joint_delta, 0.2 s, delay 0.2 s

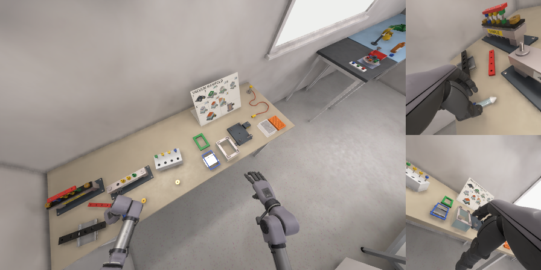R joints -38 9 127 22 -33 -18, 325 -255 208, 33 9 -94, 91 25 34, 96, tips 15 -12 123, 26 105 124, 5 106 125, -16 106 122, -40 102 103. L joints -21 16 86 -17 -84 128, 207 487 59, 5 2 -100, 48 -88 0, 29, tips 15 -25 125, 22 -69 126, 5 -69 125, -11 -40 66, -27 -38 60. Torso joints 723. Base. Head 0 62. Camera 224 0 968, 47 0 -88, 0 -100 0

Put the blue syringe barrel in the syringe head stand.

R500500500499500500500t500500500 L404466570428547692501t500500500i500500500m500500500r500500500l500500500 B500500500
